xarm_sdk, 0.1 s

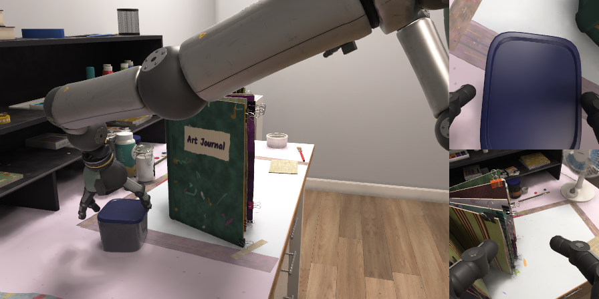R 637 -41 1193, 83 33 -44, 38 -93 1, 50, tips 0 -35 145, 23 102 129, 0 33 146, -23 102 129. L 684 439 850, 37 -31 -88, -52 -85 8, 103, tips 0 66 145, 23 -83 142, 0 -55 147, -23 -83 143. Camera -225 664 1246, 84 -47 -28, -49 -87 0
right.set_servo_cartesian([636.9, -41.3, 1193.1, 178.4, -63.7, 23.5])
right.set_gripper_position(338)
right.move_thumb(0.0, -34.8, 144.6)
right.move_index(23.0, 102.2, 129.5)
right.move_middle(0.0, 33.1, 146.2)
right.move_ring(-23.0, 102.3, 129.5)
left.set_servo_cartesian([684.2, 438.9, 850.1, 174.8, -28.5, -28.9])
left.set_gripper_position(697)
left.move_thumb(0.0, 65.7, 145.2)
left.move_index(23.0, -82.8, 142.4)
left.move_middle(0.0, -55.3, 146.7)
left.move_ring(-23.0, -82.8, 142.6)

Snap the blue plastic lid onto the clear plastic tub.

right.set_servo_cartesian([637.0, -41.3, 1193.0, 178.2, -63.8, 23.7])
right.move_thumb(0.0, -34.9, 144.8)
right.move_index(23.0, 102.5, 129.9)
right.move_middle(0.0, 33.4, 146.2)
right.move_ring(-23.0, 102.5, 129.8)
left.set_servo_cartesian([684.3, 438.8, 850.4, 174.8, -28.5, -28.9])
left.set_gripper_position(800)
left.move_thumb(0.0, 70.6, 145.2)
left.move_index(23.0, -95.8, 134.4)
left.move_middle(0.0, -65.0, 146.5)
left.move_ring(-23.0, -95.8, 134.7)
